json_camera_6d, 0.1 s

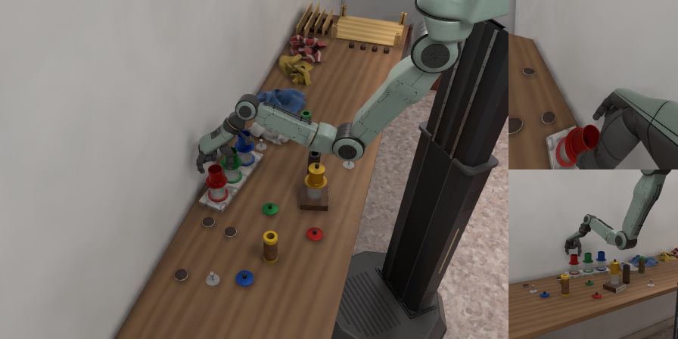R -135 -6 1667, 2 71 70, -99 13 -11, 49, tips 20 10 149, 20 102 150, 8 54 86, -13 48 78. Base. Camera 2180, -3 -71 -70
{"arm": {"position": [-0.135, -0.006, 1.667], "rotation": [0.170, 0.690, -0.704, -0.985, 0.130, -0.110], "gripper": 0.049, "thumb": [0.020, 0.010, 0.149], "index": [0.020, 0.102, 0.150], "middle": [0.008, 0.054, 0.086], "ring": [-0.013, 0.048, 0.078]}, "base": [0.000, 0.000, 0.000]}

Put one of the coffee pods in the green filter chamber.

{"arm": {"position": [-0.128, 0.004, 1.640], "rotation": [0.171, 0.689, -0.704, -0.985, 0.134, -0.109], "gripper": 0.050, "thumb": [0.020, 0.010, 0.149], "index": [0.020, 0.102, 0.150], "middle": [0.008, 0.053, 0.089], "ring": [-0.013, 0.049, 0.079]}, "base": [0.000, 0.000, 0.000]}
